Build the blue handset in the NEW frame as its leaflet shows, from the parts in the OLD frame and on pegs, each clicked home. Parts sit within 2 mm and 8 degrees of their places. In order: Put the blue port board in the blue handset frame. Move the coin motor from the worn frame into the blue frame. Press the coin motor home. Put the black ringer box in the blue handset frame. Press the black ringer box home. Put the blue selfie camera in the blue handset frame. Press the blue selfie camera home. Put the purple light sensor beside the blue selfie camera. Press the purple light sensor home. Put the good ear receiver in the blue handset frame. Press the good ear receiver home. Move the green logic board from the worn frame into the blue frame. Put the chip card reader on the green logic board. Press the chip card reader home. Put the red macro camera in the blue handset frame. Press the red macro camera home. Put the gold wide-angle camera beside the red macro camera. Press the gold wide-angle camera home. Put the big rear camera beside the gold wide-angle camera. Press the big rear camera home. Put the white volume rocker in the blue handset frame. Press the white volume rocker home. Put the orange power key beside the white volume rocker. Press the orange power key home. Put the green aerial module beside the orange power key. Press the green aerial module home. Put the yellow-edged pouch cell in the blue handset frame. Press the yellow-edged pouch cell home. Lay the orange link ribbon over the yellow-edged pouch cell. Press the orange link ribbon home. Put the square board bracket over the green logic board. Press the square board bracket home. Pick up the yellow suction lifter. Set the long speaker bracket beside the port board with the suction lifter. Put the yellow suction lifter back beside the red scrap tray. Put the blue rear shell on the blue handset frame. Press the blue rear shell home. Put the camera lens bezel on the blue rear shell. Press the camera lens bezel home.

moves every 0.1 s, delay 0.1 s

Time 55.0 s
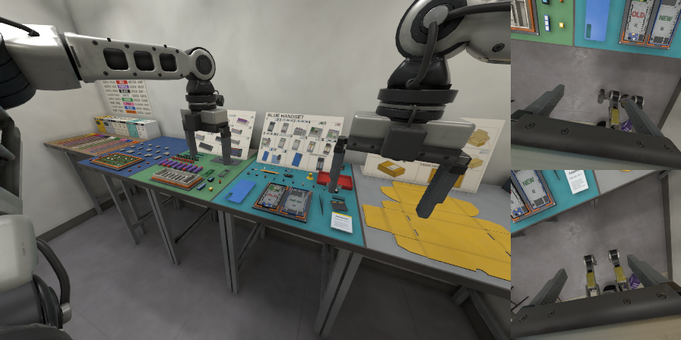C527 R545540302500600500586500450110e589497247 L467545355500600500586500449110e415493304

hold
B501500503
B504500511
B508500522
B512500534
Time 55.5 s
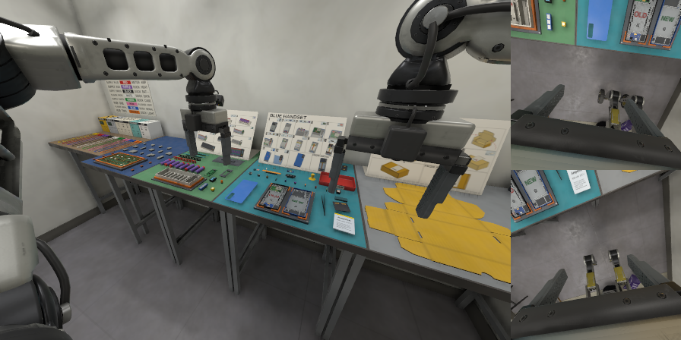C527 R545540302500600500586500450110e589497247 L467545355500600500586500449110e415493305

R499500501 L499500500 B515501545
B518501554
B521501562
L499501500 B524501569
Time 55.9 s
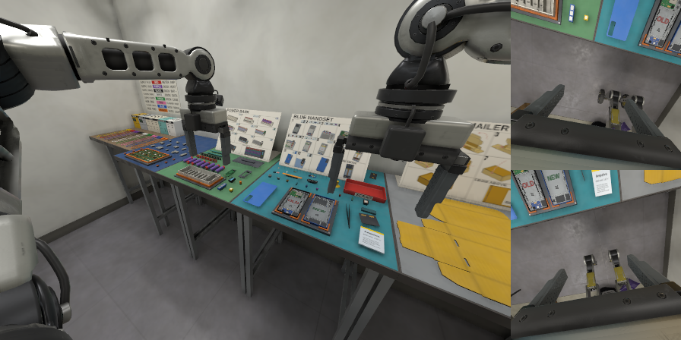C527 R545540302500600500586500450110e589497244 L467545354500600500586500449110e417493305

B526502574
B527502578
B528502580
B528502581
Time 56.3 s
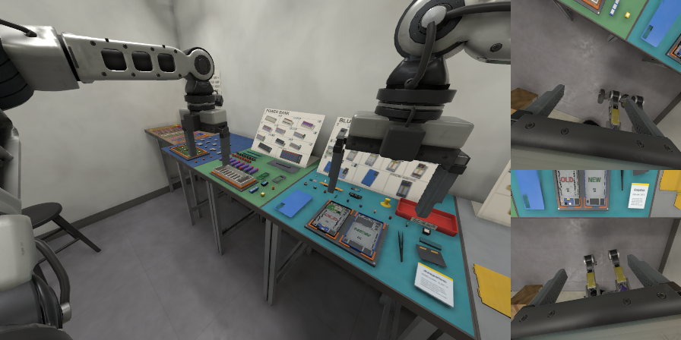C527 R545540302500600500586500450110e589497247 L467545354500600500586500449110e415493304

B527502579
B526502576
R499500500 B524502571
B522502565
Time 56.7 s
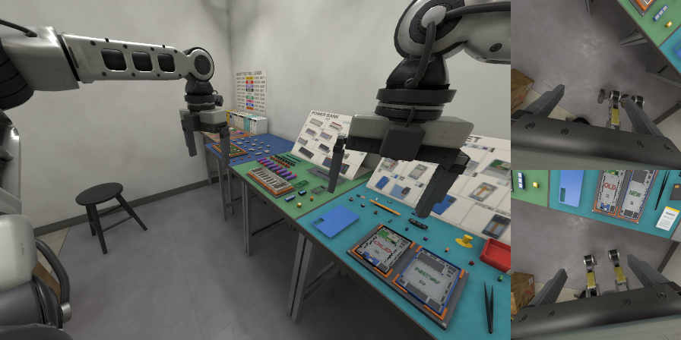C527 R545540302500600500586500450110e589497247 L467545354500600500586500449110e415493304

R500500500 B520501558
B517501549
L501499500 B513500539
B509500528
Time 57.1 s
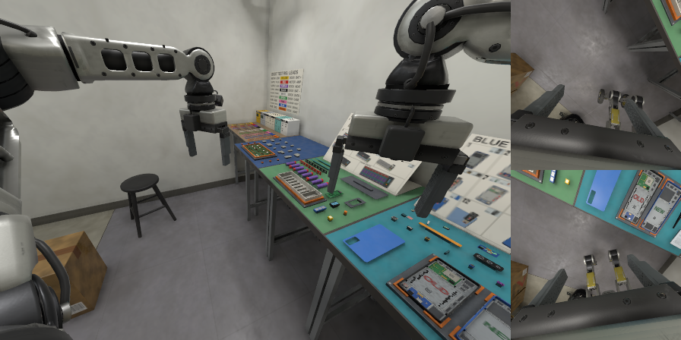C527 R545540302500600500586500450110e589497247 L467545354500600500586500449110e415493304

L501500500 B506500517
R501500499 L502500500 B503500505
R501500499 B504500492
B508500479
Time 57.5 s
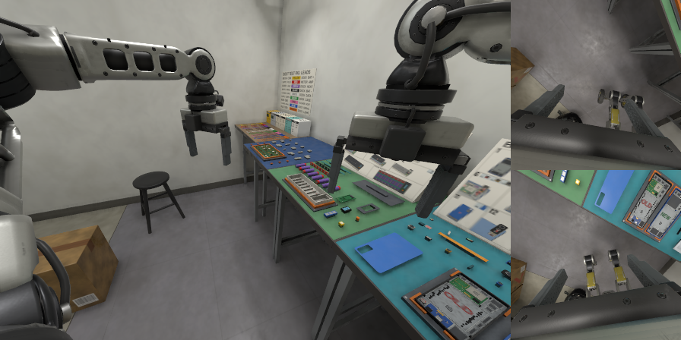C527 R545540302500600500586500450110e590497247 L467545355500600500586500449110e416493305

B515500466
B521499455
R502501500 L502500501 B526499445
B529498436
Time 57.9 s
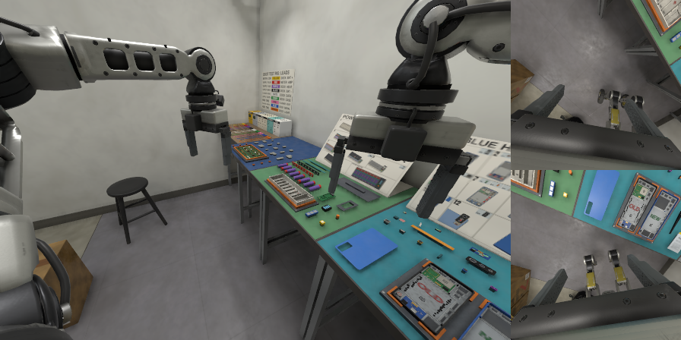C527 R545540302500600500586500450110e588497247 L468545355500600500586500449110e413493302

R501500500 B532498429
B534497425
B535498423
L501500500 B535498422
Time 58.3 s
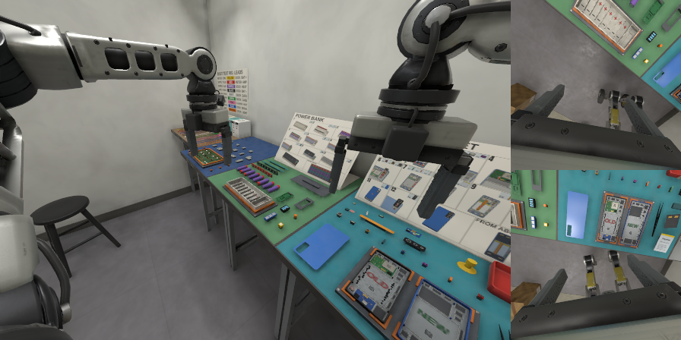C527 R545540302500600500586500450110e590497246 L468545355500600500586500449110e416493304

B534498424
B532497428
B529498435
L499500499 B526498443
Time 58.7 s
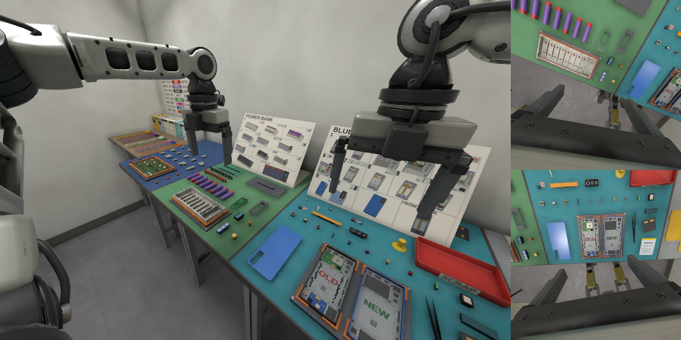C527 R545540302500600500586500450110e590497246 L468545355500600500586500449110e416493305

B521499454
B516499465
B510500477
L498499500 B504500490
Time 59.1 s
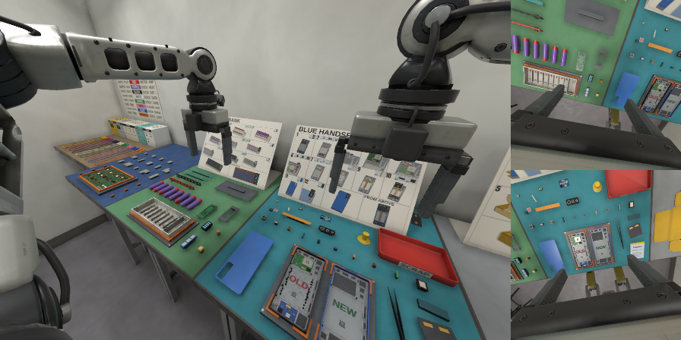C527 R545540302500600500586500450110e590497246 L468545355500600500586500449110e416493304

R498500500 L498500500
L498500499
hold
R501500501
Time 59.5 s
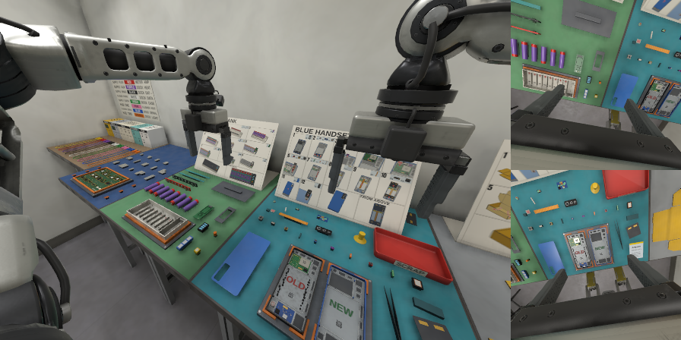C527 R545540302500600500586500450110e590497247 L467545355500600500586500449110e416493305

hold
hold
R496504498502500499460 L504504499500499500500
R490509496504500498460 L509510498500498500500
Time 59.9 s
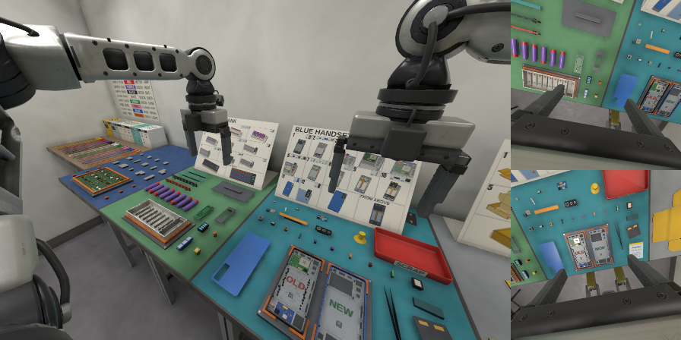C527 R545540302500600500586500450105e589497247 L467545355500600500586500450110e415493304

R483516494506500496460 L515519496500497500500
R478523493508501495460 L519528495500496500500
R476529492510501495500 L521536494500495500500
R475532491510500495500 L522540494500495500500
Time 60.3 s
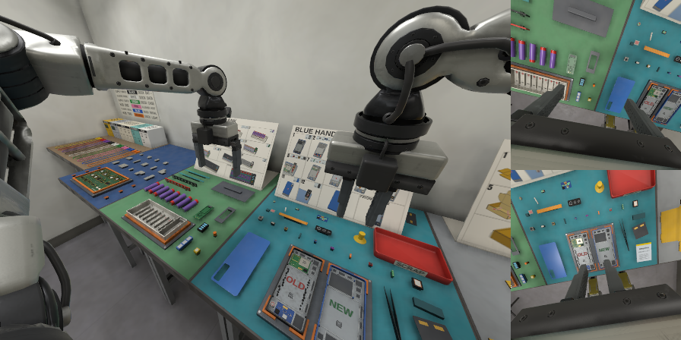C527 R536550299507599512586500449030e588496247 L475557352500600500589500455110e420493308

R475535490510500494500 L522545494500495500500
R475538491510501494500e480497512 L521549494500495500500
R475542491509501495500e475498515 L518548495500496499500
R475545491509500495500 L516542496500496499500
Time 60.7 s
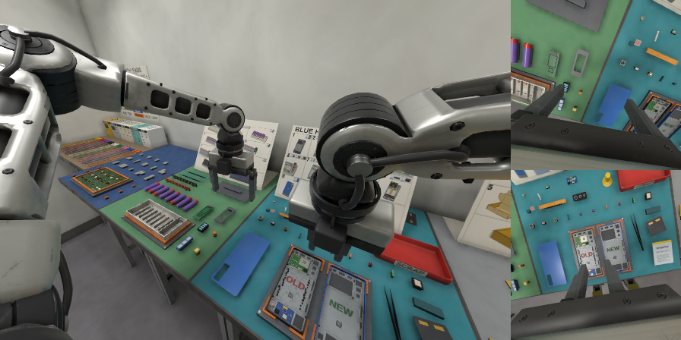C527 R527564296515596525586500448030e583496251 L483574350499600500592501461110e425495312

R475548491510500494500 L510529497
R476550491510500494500 L505515498
R478547491508500496500 L502505500
R481541493507500497500
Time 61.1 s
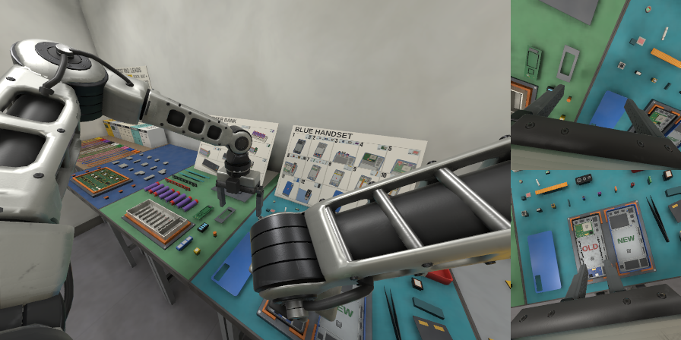C527 R515587292524589539586500448030e563500262 L487585349500600500593500463110e431499316

R488528496505500498500
R494514498e489512507 L500500500
R498505499501500500500e499509504
hold
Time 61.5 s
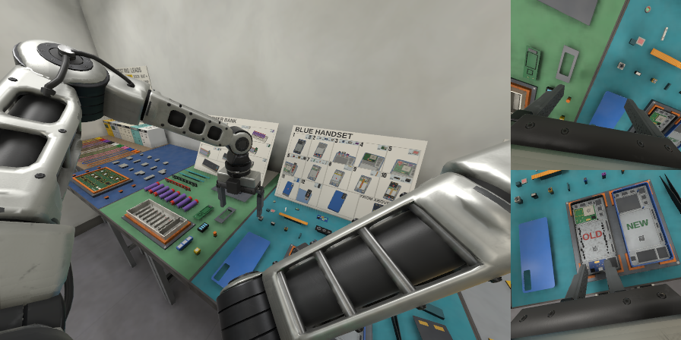C527 R512595290526587543585500448030e556505266 L487585349500600500593500463110e431499316

hold
hold
hold
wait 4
R500504501500501500500e501507503
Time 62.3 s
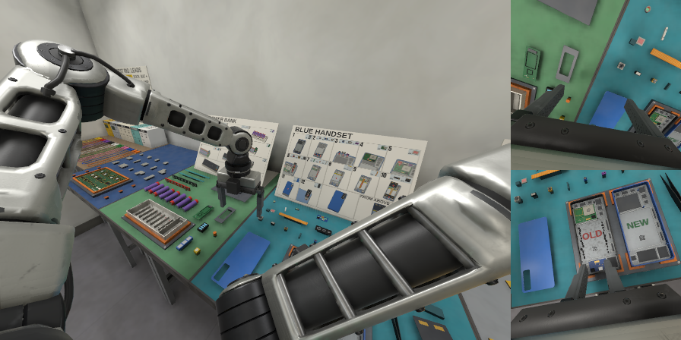C527 R512595290526587543586500448030e556505266 L487585349500600500593500463110e431499316

R499508502e501512505
R500509501e501514505
R500507500e502512504
R500504500e502507502
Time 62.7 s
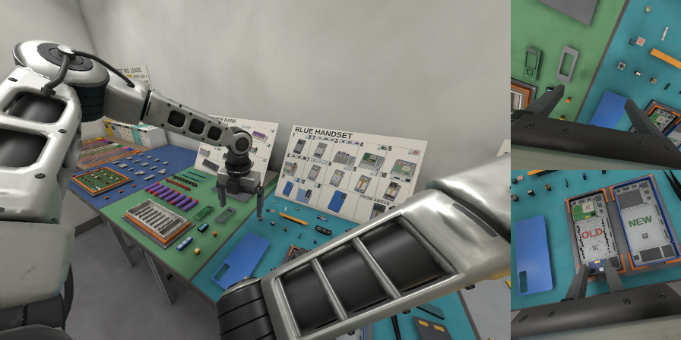C527 R512598291526587543585500447030e557510268 L487585349500600500593500463110e431499316

Re500503501
hold
hold
R500500500500500500491
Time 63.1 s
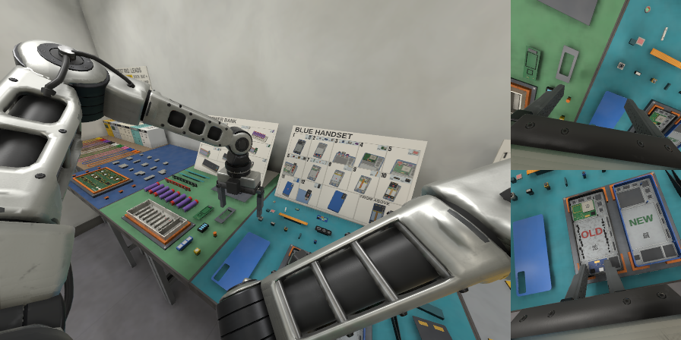C527 R512599291526587543585500447030e557511268 L487585349500600500593500463110e431499316

hold
hold
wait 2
R500498500
R500496500
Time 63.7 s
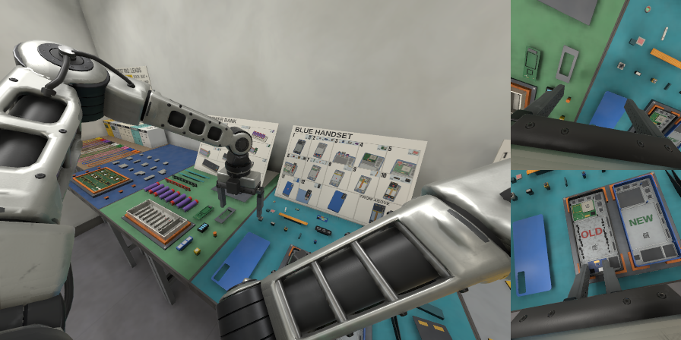C527 R511599291526587543585500447024e557511268 L487585349500600500593500463110e431499316

R500493500
R502491499
R511490493
R522491487
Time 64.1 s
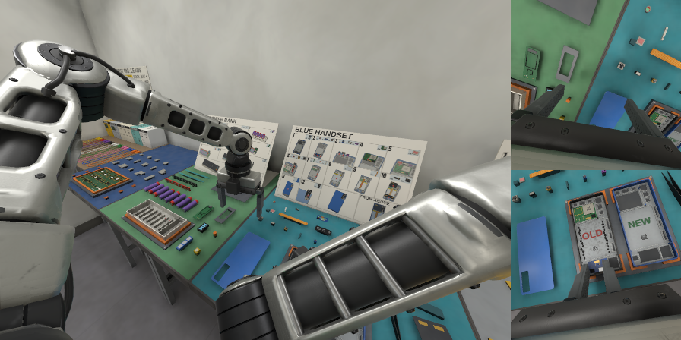C527 R512596291526587543585500447024e558510268 L487585349500600500593500463110e431499316

R536495479
R545500473500499499500
R538505477
R525509485499500500500
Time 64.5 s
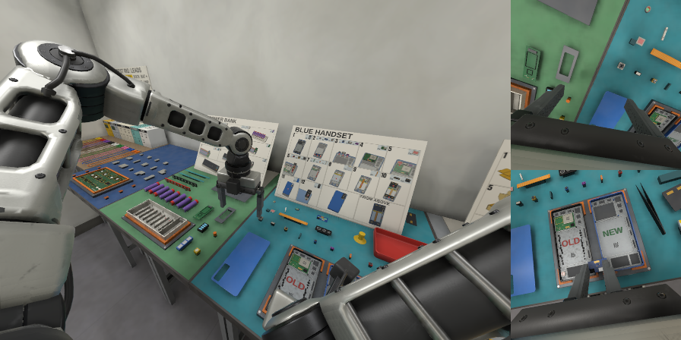C527 R528594281526586543586500449024e573505261 L487585349500600500593500463110e431499316

R511510493
R504508498
R500506500
R500504500
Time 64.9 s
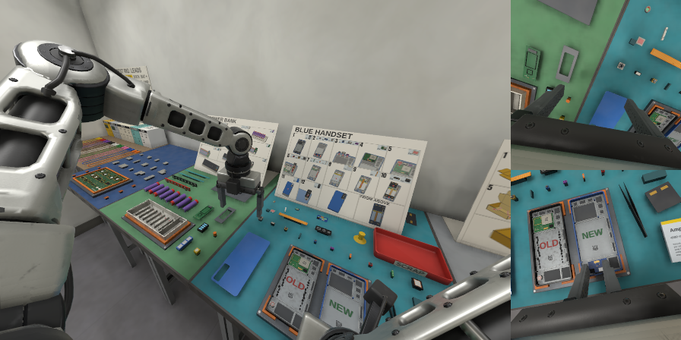C527 R532598279526587543586500448024e575507261 L487585349500600500593500463110e431499316

hold
hold
hold
R500500500500500500510
R500500500500500500505
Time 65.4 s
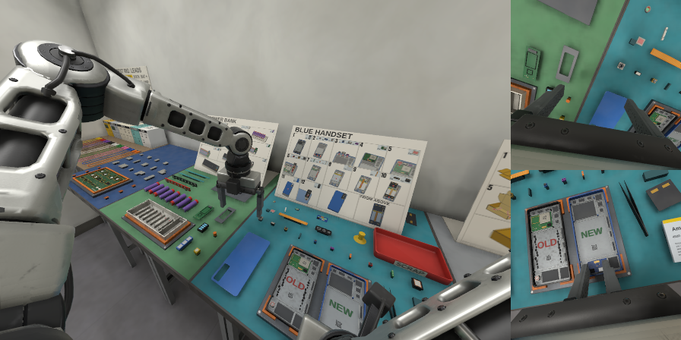C527 R532598278526587543586500448024e575507262 L487585349500600500593500463110e431499316

hold
hold
R500499500
R500497500
R500496500
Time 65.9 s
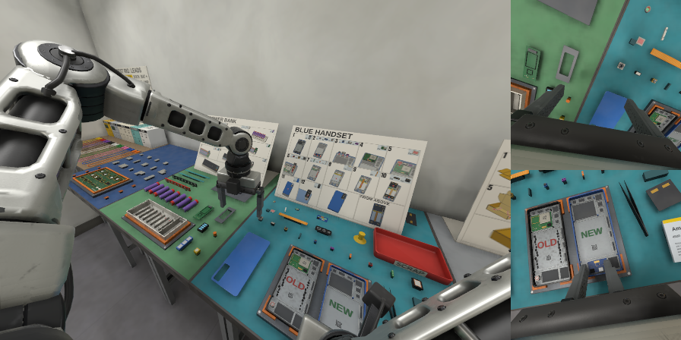C527 R532598278526587543586500448029e575507261 L487585349500600500593500463110e431499316

hold
hold
hold
R500500506500500500484
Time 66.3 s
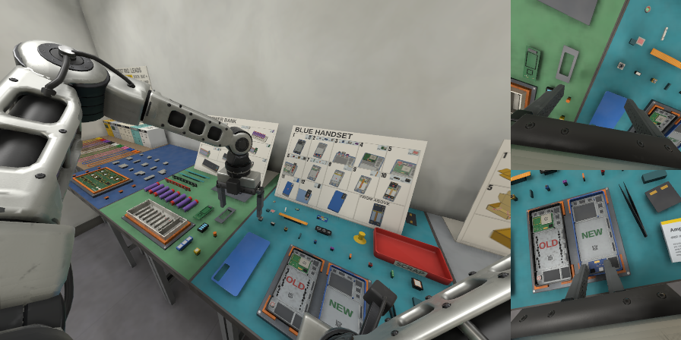C527 R532597278526587543586500448029e575506261 L487585349500600500593500463110e431499316

R499500510
R500503508
R500506503
R500507500
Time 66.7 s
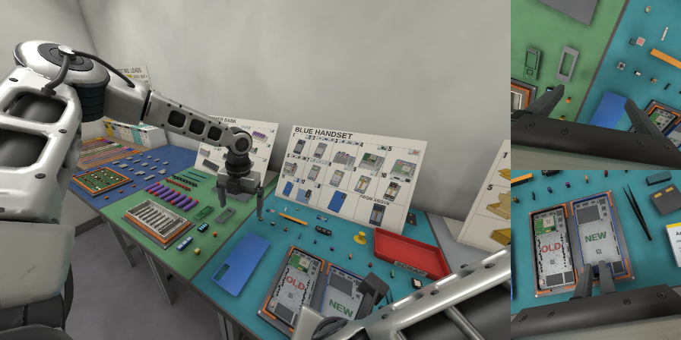C527 R532598281526587542586500448013e575507262 L487585349500600500593500463110e431499316

R499507500
R499507500
hold
hold
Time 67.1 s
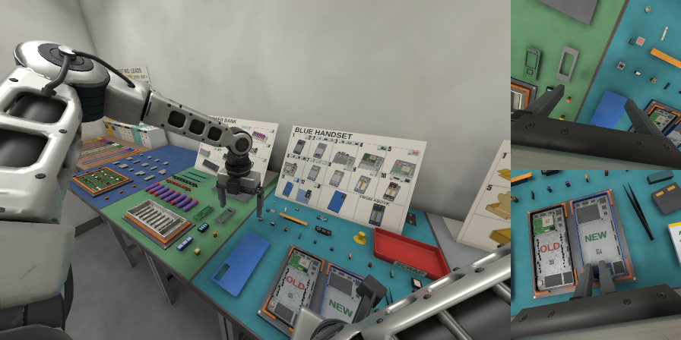C527 R532599282526586543586500448013e575508262 L487585349500600500593500463110e431499317

R500500500
R499494500
R496490502498505501500
R493488504496512503500
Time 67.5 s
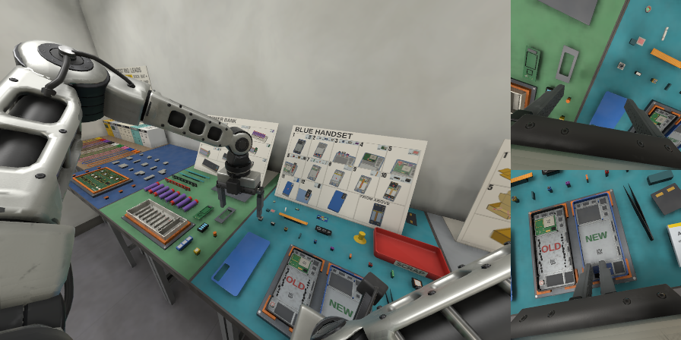C527 R532597281526587542585500448013e575507262 L487585349500600500593500463110e431499316

R487490507493521506500
R483493509491528508500
R480496510491532510500
R479498511493532511500
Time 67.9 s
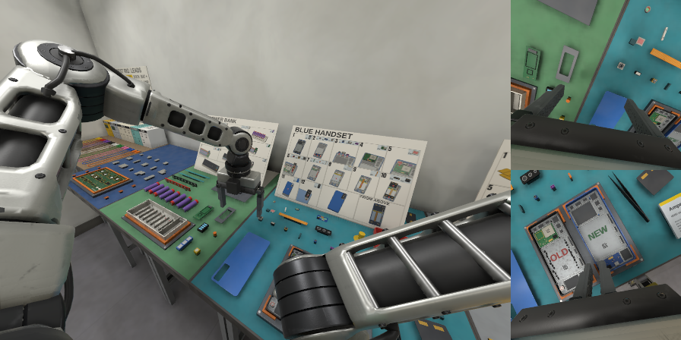C527 R525594285528594520558500419013e573510264 L487585349500600500593500463110e431499316

R480499511494532512500
R480500510495532513500e498511504
R480501510497532513500
R480501510499531513500
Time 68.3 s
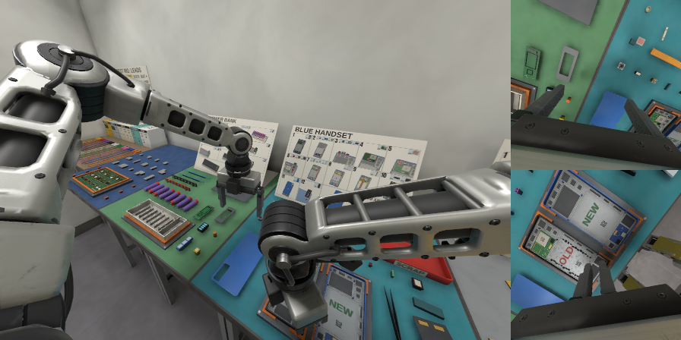C527 R516593290515599502514500401013e572514266 L487585349500600500593500463110e431499316

R482502510500528512500
R486504508501523510500
R491507505501515506500
R495507503501508504500
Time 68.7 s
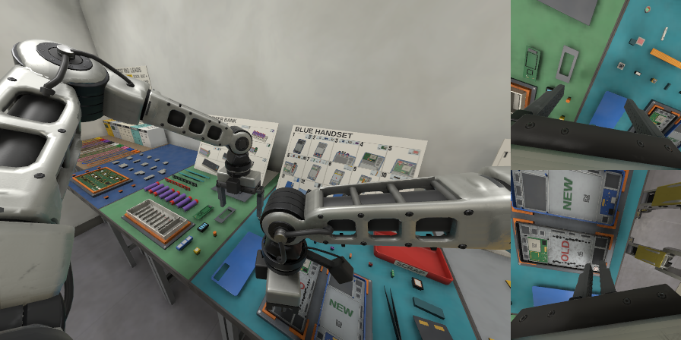C527 R510595293502600500480500402013e573518267 L487585349500600500593500463110e431499316

R498505501
R500502500500501500500
hold
hold
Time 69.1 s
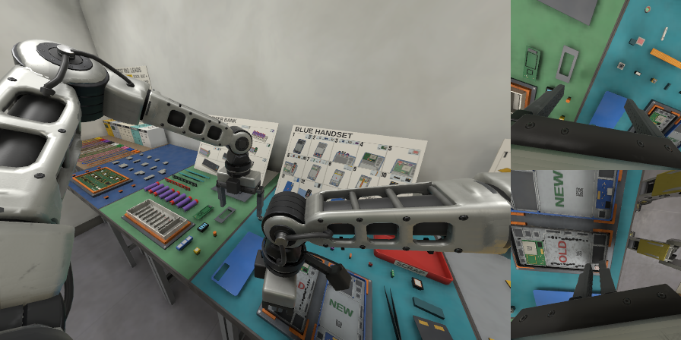C527 R509596293500600500477500403013e573519267 L487585349500600500593500463110e431499316

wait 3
R502504501
R504509502
R504509502
R501507501
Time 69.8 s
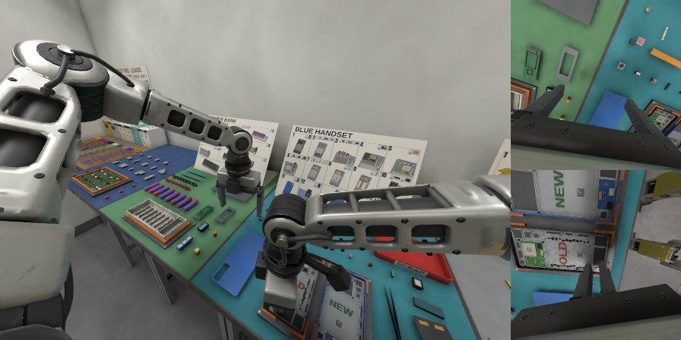C527 R510598294500600500477500403013e573521267 L487585349500600500593500463110e431499316

R497504500
R493501500
hold
R498500501
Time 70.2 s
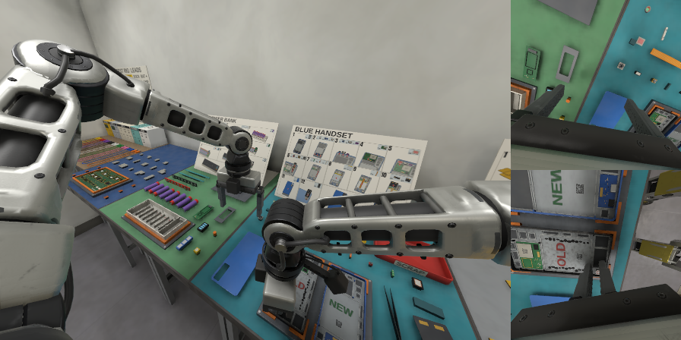C527 R509600294501600500477500403013e572521268 L487585349500600500593500463110e431499316

hold
hold
R498500500500500501497
R498500499
R498500499501500501497
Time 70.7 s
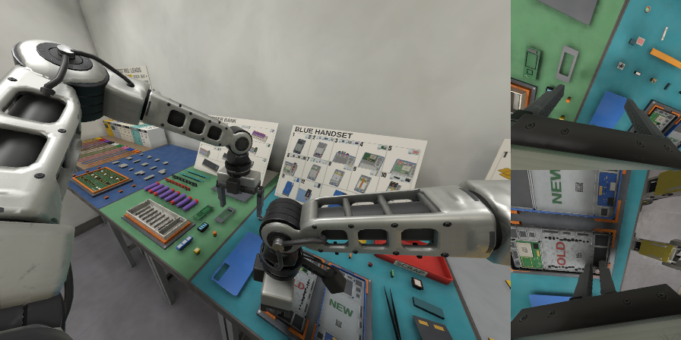C527 R509600294501600499477500403011e572521268 L487585349500600500593500463110e431499316

hold
hold
hold
R499500500
R500499500
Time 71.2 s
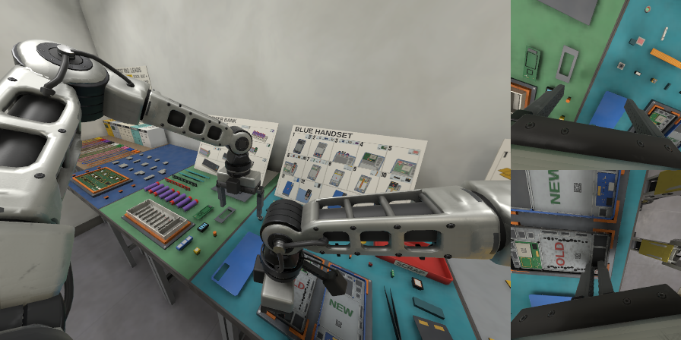C527 R509600293500600500477500403009e572521267 L487585349500600500593500463110e431499316

hold
R500498501
R501498501
R501497502
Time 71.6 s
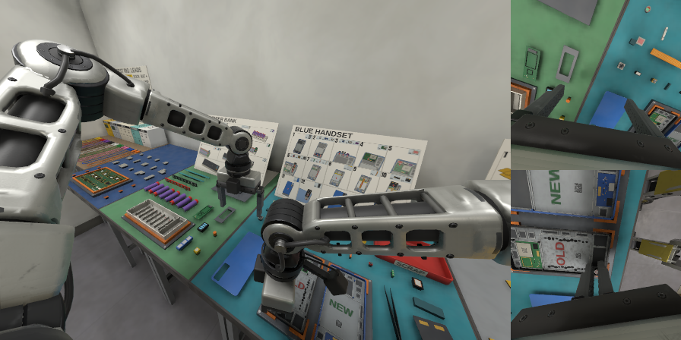C527 R509599294500600500477500403009e573521267 L487585349500600500593500463110e431499316

R501495501
R502491499
R511488493
R522487486
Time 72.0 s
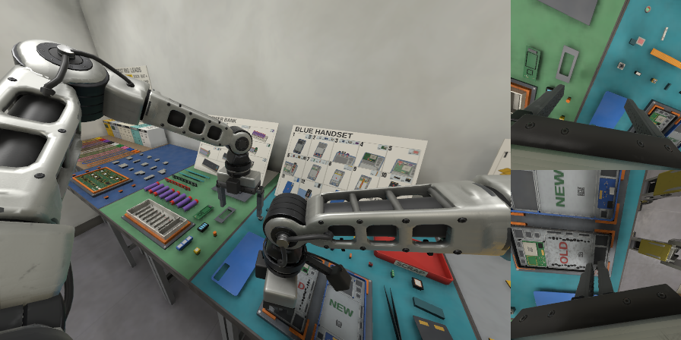C527 R511596293500600500477500403009e575519266 L487585349500600500593500463110e431499316

R536491478
R544498472
R538505475
R524510484
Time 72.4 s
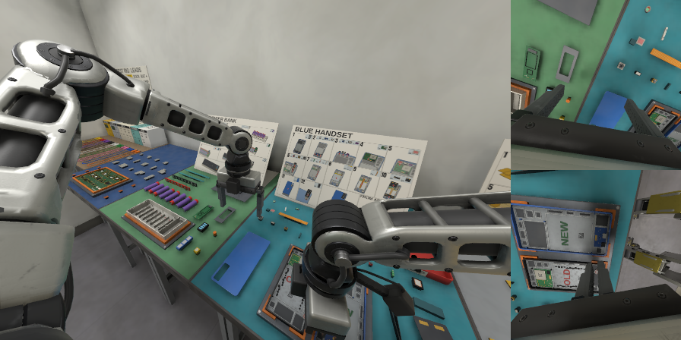C527 R527594283500600501477501403009e590516256 L487585349500600500593500463110e431499316

R511511492
R504509498
R501506500e498500502
R500504501
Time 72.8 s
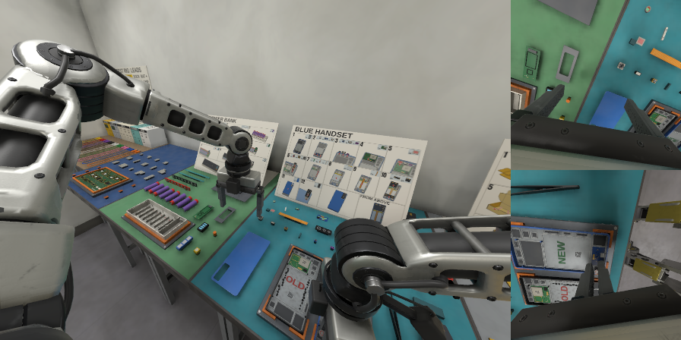C527 R530598281500600500477500403009e593518255 L487585349500600500593500463110e431499316

hold
R500501500
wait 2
R500500500500500500518
hold
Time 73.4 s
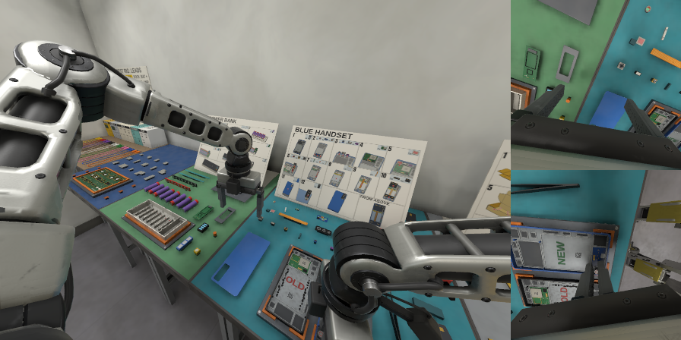C527 R530599281500600500477500403009e592518255 L487585349500600500593500463110e431499316

hold
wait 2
R500499500
R497499496500509500500
R491499489500526500500
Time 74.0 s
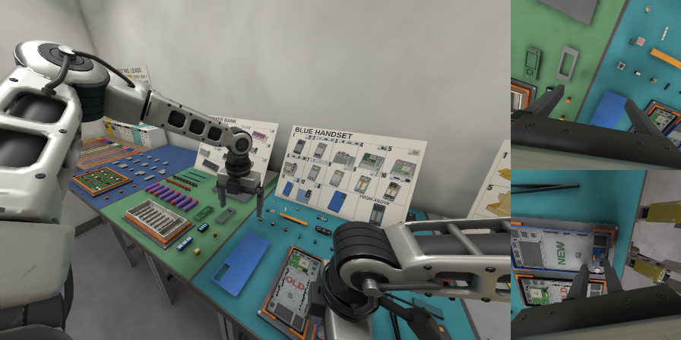C527 R530599281500600500477500403027e592518255 L487585349500600500593500463110e431499316

R490501488500529500500
R495503493500516500500
R499504498
R500505500
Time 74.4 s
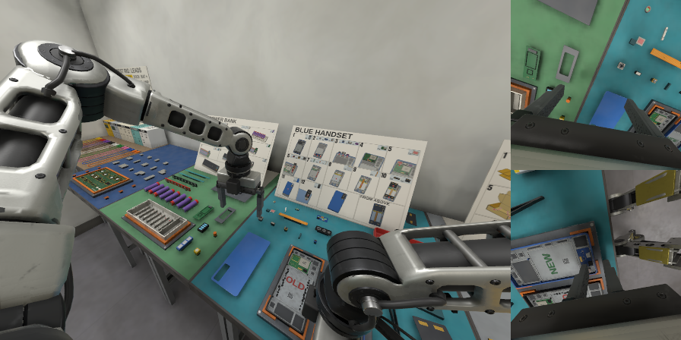C527 R527599277500600500448500414027e591517256 L487585349500600500593500463110e431499316

R500504500
hold
hold
R500497500
